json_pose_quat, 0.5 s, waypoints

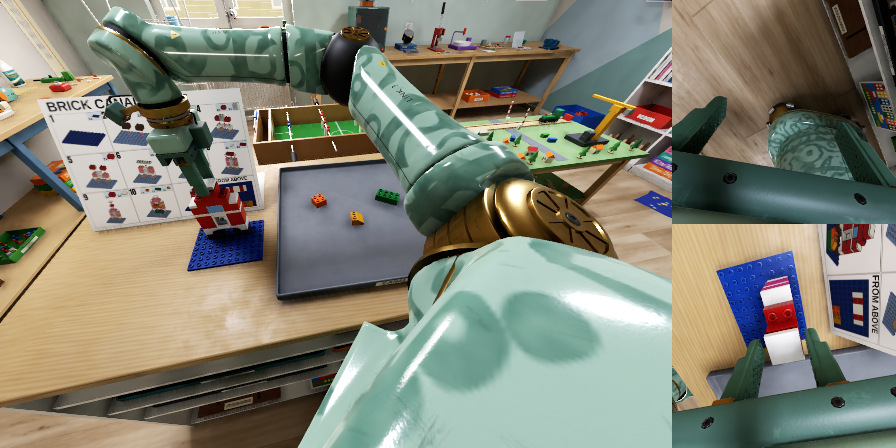R 598 -244 960, 0 -1 -100, 68 -73 1, 42. L 396 240 666, 0 0 -100, 0 -100 0, 110. Base. Head -58 46. Camera 176 -68 1227, 37 -59 -72, -85 -53 0
{"right": {"position": [0.598, -0.244, 0.960], "rotation": [0.004, 0.931, 0.365, -0.002], "gripper": 0.042}, "left": {"position": [0.396, 0.240, 0.666], "rotation": [0.000, -1.000, 0.000, 0.001], "gripper": 0.110}, "base": [0.000, 0.000, 0.000], "head": [-1.012, 0.803]}

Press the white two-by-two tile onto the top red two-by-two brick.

{"right": {"position": [0.598, -0.245, 0.966], "rotation": [0.003, 0.931, 0.365, 0.002], "gripper": 0.012}, "left": {"position": [0.396, 0.239, 0.666]}}
